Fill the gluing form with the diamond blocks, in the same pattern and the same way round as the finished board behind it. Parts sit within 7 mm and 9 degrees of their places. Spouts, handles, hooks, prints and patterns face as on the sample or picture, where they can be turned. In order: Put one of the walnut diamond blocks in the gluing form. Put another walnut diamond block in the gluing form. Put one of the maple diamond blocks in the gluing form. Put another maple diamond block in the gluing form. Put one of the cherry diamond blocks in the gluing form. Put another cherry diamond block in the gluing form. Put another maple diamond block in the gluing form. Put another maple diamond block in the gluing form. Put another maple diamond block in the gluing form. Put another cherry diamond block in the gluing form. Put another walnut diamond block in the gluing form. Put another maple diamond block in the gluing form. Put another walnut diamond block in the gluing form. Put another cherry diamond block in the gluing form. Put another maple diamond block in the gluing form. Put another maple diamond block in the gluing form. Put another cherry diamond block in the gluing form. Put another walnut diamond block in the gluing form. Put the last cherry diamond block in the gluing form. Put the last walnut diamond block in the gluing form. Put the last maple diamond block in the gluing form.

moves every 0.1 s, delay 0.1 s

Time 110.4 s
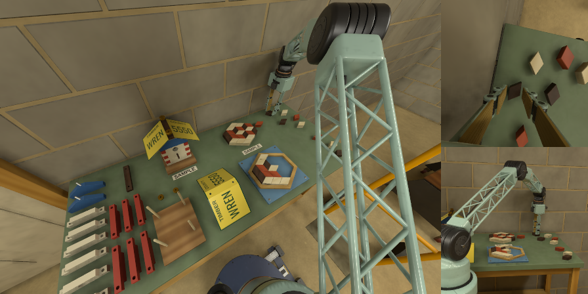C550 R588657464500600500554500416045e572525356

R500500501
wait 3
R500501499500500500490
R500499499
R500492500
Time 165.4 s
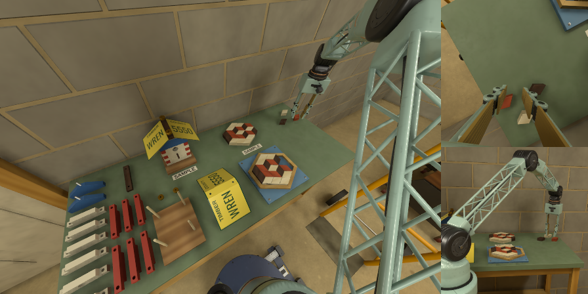C550 R625648443499600498401500515046e593512343

R513508524502505499500
R508505514502503499500
R505504508
R502501503502501499500
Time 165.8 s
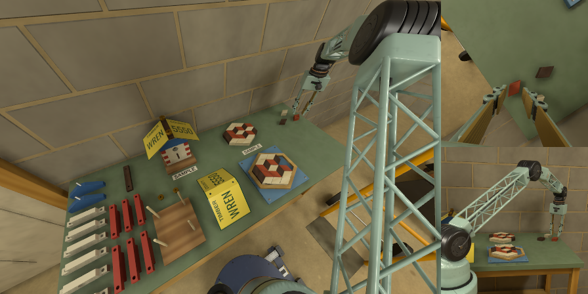C550 R631650453499600498403500523046e596525350

hold
R500500500501500499500
hold
hold
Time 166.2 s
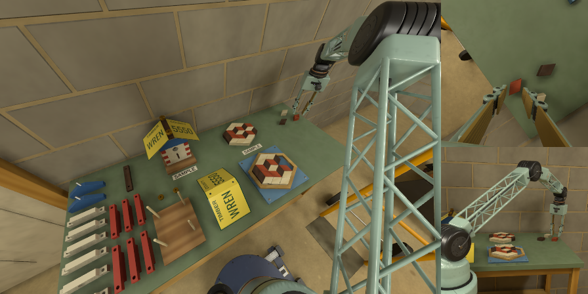C550 R632651454500600500403500524046e596524350

hold
R499511500500499500500
R499521500500499500479
R500519500
